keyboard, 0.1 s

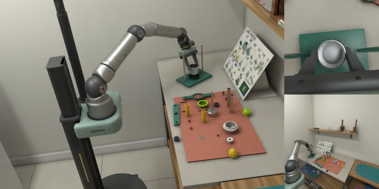R 198 996 1816, 26 88 -39, -83 0 -55, 55. Base. Camera 1086, -7 54 84, 99 13 0

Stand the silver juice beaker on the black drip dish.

> f2 s1 x10
